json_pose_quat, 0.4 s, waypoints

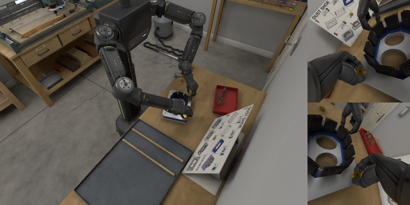R 553 -122 902, 0 -2 -100, 42 91 -1, 17, tips 12 24 105, 20 53 105, 5 53 105, -9 34 52, -17 33 47. L 488 58 902, 0 1 -100, -93 37 0, 17, tips 13 -24 104, 20 -54 105, 5 -54 105, -8 -34 52, -17 -33 47. Base. Camera 831 -752 1873, -40 48 -78, 80 59 -5
{"right": {"position": [0.553, -0.122, 0.902], "rotation": [0.001, 0.213, 0.977, -0.008], "gripper": 0.017, "thumb": [0.012, 0.024, 0.105], "index": [0.020, 0.053, 0.105], "middle": [0.005, 0.053, 0.105], "ring": [-0.009, 0.034, 0.052], "little": [-0.017, 0.033, 0.047]}, "left": {"position": [0.488, 0.058, 0.902], "rotation": [0.003, -0.563, 0.826, 0.004], "gripper": 0.017, "thumb": [0.013, -0.024, 0.104], "index": [0.020, -0.054, 0.105], "middle": [0.005, -0.054, 0.105], "ring": [-0.008, -0.034, 0.052], "little": [-0.017, -0.033, 0.047]}, "base": [0.000, 0.000, 0.000]}

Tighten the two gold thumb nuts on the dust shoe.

{"right": {"position": [0.552, -0.120, 0.902], "rotation": [-0.002, 0.505, 0.863, 0.001], "gripper": 0.002, "thumb": [0.014, 0.041, 0.099], "index": [0.018, 0.044, 0.102], "middle": [0.005, 0.046, 0.101], "ring": [-0.009, 0.034, 0.049], "little": [-0.017, 0.033, 0.044]}, "left": {"position": [0.489, 0.059, 0.901], "rotation": [0.001, -0.277, 0.961, 0.005], "gripper": 0.002, "thumb": [0.013, -0.039, 0.099], "index": [0.019, -0.047, 0.103], "middle": [0.005, -0.046, 0.102], "ring": [-0.008, -0.034, 0.050], "little": [-0.018, -0.033, 0.044]}}
